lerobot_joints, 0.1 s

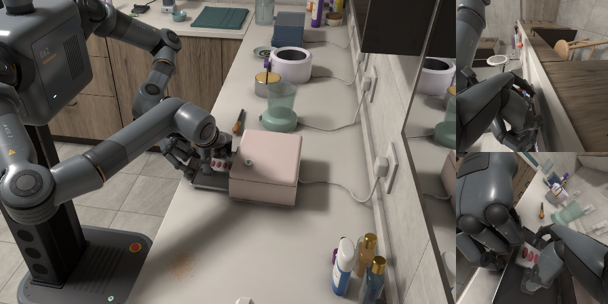R joints 43 51 -48 113 76 -61 -22, 533 -51 859, 6 0 -100, 19 98 1, 31, tips 17 14 110, 27 78 112, 6 45 63, -13 42 57. L joints 41 48 -81 125 -17 -46 19, 474 -54 866, 79 -2 -61, -7 99 -12, 27, tips 16 -16 123, 26 -75 125, 6 -45 63, -14 -43 56. Torso joints 606. Camera 733 -877 1524, -16 79 -59, 98 19 -1
{"right_j1.pos": 42.7, "right_j2.pos": 50.7, "right_j3.pos": -47.8, "right_j4.pos": 112.5, "right_j5.pos": 75.8, "right_j6.pos": -61.1, "right_j7.pos": -22.1, "right_grip.pos": 33, "right_thumb_x.pos": 16.8, "right_thumb_y.pos": 13.8, "right_thumb_z.pos": 110.1, "right_index_x.pos": 26.8, "right_index_y.pos": 78.0, "right_index_z.pos": 111.5, "right_middle_x.pos": 5.6, "right_middle_y.pos": 45.2, "right_middle_z.pos": 63.4, "right_ring_x.pos": -13.5, "right_ring_y.pos": 41.9, "right_ring_z.pos": 57.0, "left_j1.pos": 41.5, "left_j2.pos": 47.7, "left_j3.pos": -81.1, "left_j4.pos": 125.0, "left_j5.pos": -17.1, "left_j6.pos": -46.1, "left_j7.pos": 18.6, "left_grip.pos": 29, "left_thumb_x.pos": 16.3, "left_thumb_y.pos": -15.8, "left_thumb_z.pos": 123.4, "left_index_x.pos": 26.1, "left_index_y.pos": -74.7, "left_index_z.pos": 124.9, "left_middle_x.pos": 5.6, "left_middle_y.pos": -44.7, "left_middle_z.pos": 63.1, "left_ring_x.pos": -13.5, "left_ring_y.pos": -42.7, "left_ring_z.pos": 56.3, "t1.pos": 606.1}

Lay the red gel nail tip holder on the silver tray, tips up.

{"right_j1.pos": 43.2, "right_j2.pos": 51.0, "right_j3.pos": -47.2, "right_j4.pos": 113.0, "right_j5.pos": 76.4, "right_j6.pos": -61.7, "right_j7.pos": -21.6, "right_grip.pos": 36, "right_thumb_x.pos": 16.8, "right_thumb_y.pos": 11.8, "right_thumb_z.pos": 115.1, "right_index_x.pos": 26.8, "right_index_y.pos": 81.0, "right_index_z.pos": 116.5, "right_middle_x.pos": 5.6, "right_middle_y.pos": 45.2, "right_middle_z.pos": 63.3, "right_ring_x.pos": -13.2, "right_ring_y.pos": 41.2, "right_ring_z.pos": 57.5, "left_j1.pos": 41.5, "left_j2.pos": 47.6, "left_j3.pos": -81.2, "left_j4.pos": 124.9, "left_j5.pos": -17.1, "left_j6.pos": -46.2, "left_j7.pos": 18.7, "left_grip.pos": 13, "left_thumb_x.pos": 22.9, "left_thumb_y.pos": -46.9, "left_thumb_z.pos": 115.4, "left_index_x.pos": 23.1, "left_index_y.pos": -44.7, "left_index_z.pos": 114.9, "left_middle_x.pos": 5.6, "left_middle_y.pos": -44.2, "left_middle_z.pos": 63.3, "left_ring_x.pos": -13.4, "left_ring_y.pos": -42.8, "left_ring_z.pos": 56.3, "t1.pos": 606.0}
